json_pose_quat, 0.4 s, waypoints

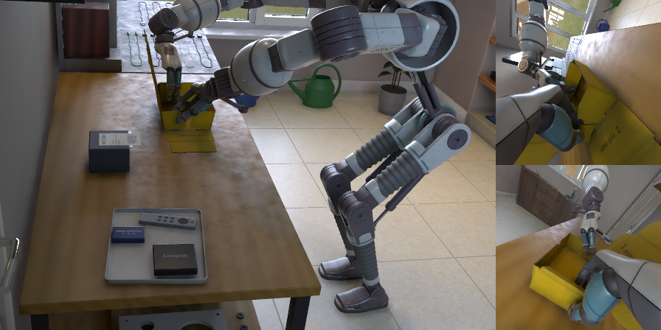R 764 -171 808, 0 10 -99, -1 99 10, 43, tips 22 28 153, 30 90 154, 6 92 154. L 763 38 812, 63 -10 -77, 3 99 -11, 1, tips 20 -46 153, 28 -67 155, 6 -68 155. Base. Camera 1027 1817 1633, -24 -85 -48, -97 22 9
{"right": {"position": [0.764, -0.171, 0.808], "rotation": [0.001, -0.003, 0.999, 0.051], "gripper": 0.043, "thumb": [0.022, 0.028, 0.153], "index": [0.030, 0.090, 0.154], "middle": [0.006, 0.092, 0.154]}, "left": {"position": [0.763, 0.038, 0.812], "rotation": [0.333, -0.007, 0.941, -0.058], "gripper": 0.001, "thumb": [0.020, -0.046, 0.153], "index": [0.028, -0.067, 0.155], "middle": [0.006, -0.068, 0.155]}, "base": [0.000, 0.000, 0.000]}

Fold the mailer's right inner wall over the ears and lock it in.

{"right": {"position": [0.765, -0.171, 0.803], "rotation": [-0.002, -0.002, 0.999, 0.046], "gripper": 0.028, "thumb": [0.022, 0.033, 0.152], "index": [0.030, 0.088, 0.155], "middle": [0.006, 0.089, 0.154]}, "left": {"position": [0.721, 0.038, 0.815], "rotation": [0.277, -0.009, 0.959, -0.056], "gripper": 0.009, "thumb": [0.021, -0.042, 0.152], "index": [0.029, -0.073, 0.154], "middle": [0.006, -0.074, 0.154]}}
